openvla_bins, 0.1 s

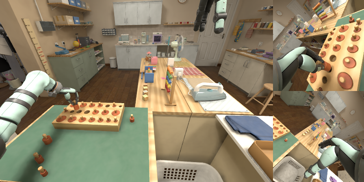R 147 -133 233, 3 86 50, 13 -50 86, 81, tips 13 -10 103, 18 89 104, 3 90 105. L -355 67 638, 4 87 49, -54 43 -72, 2, tips 12 -32 105, 21 -46 106, 5 -47 105. Base. Head 7 20. Camera 512, -2 -86 -50

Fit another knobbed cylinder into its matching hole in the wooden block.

128 128 128 128 128 128 255 128 128 128 128 128 128 128 128 128 127 131 135 128 128 128 0 128 128 128 128 128 128 128 128 128 128 128 128 128 128
